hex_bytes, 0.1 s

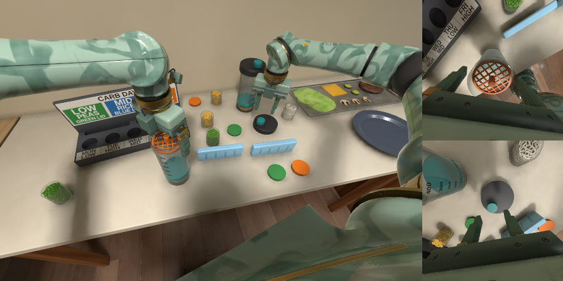R 200 426 498, 1 100 0, 91 -1 -41, 48. L -111 348 279, 0 100 0, 81 0 -58, 108. Base. Head -26 51. Camera 530, 0 78 63, 100 0 0

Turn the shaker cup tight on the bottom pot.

8008008008008008008FA8077FF808800800800617800800800800800
